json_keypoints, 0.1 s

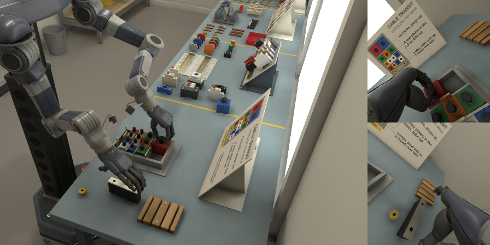R 480 -314 97, -1 -9 -100, 100 -10 0, 96, tips 15 -36 106, 21 130 107, 4 130 108, -12 131 105, -31 124 85. L 517 -43 76, 1 -1 -100, -100 6 -1, 19, tips 15 -29 124, 24 -64 126, 6 -63 125, -10 -43 56, -22 -42 51. Base. Camera 877 -953 960, -22 74 -63, 95 32 5
{"right": {"points": [481.5, -303.9, 216.8, 422.2, -308.6, 97.6, 537.7, -319.7, 97.0], "thumb": [14.9, -36.1, 105.8], "index": [20.9, 129.6, 107.0], "middle": [4.0, 130.4, 108.4], "ring": [-12.4, 131.0, 104.9], "little": [-30.7, 123.9, 84.8]}, "left": {"points": [516.5, -42.0, 195.7, 497.5, -42.0, 75.6, 536.9, -44.5, 75.8], "thumb": [14.9, -29.1, 124.1], "index": [24.1, -64.0, 125.6], "middle": [6.2, -63.1, 125.3], "ring": [-9.7, -42.6, 55.6], "little": [-21.9, -41.9, 50.6]}, "base": [0.0, 0.0, 0.000]}

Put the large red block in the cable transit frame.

{"right": {"points": [481.5, -303.6, 216.9, 422.2, -308.5, 97.6, 537.7, -319.6, 97.1], "thumb": [15.0, -35.6, 106.5], "index": [20.8, 129.5, 107.1], "middle": [4.0, 130.2, 108.1], "ring": [-12.3, 131.2, 104.8], "little": [-30.8, 124.5, 84.1]}, "left": {"points": [516.2, -42.3, 198.0, 495.6, -42.2, 77.9, 537.9, -44.9, 78.2], "thumb": [14.9, -27.1, 124.1], "index": [24.1, -66.0, 125.6], "middle": [5.2, -65.1, 125.3], "ring": [-9.9, -42.1, 56.1], "little": [-21.2, -41.1, 51.3]}, "base": [0.0, -0.1, 0.000]}
